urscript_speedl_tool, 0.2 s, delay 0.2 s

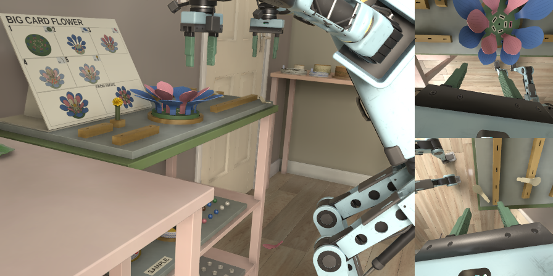R 205 93 1593, 0 100 0, -95 0 30, 59. L -12 94 1161, 1 100 0, 64 0 77, 71. Base. Camera 1085, 1 25 97, 100 -5 0

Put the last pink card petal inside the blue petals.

speedl(in_tool([0.000, 0.000, 0.000, 0.00, 0.00, 0.00]), a=5) # right
rq_move(117) # right
speedl(in_tool([0.000, 0.000, 0.000, 0.00, 0.00, 0.00]), a=5) # left
rq_move(90) # left
set_base([-0.080, -0.181, 0.11])
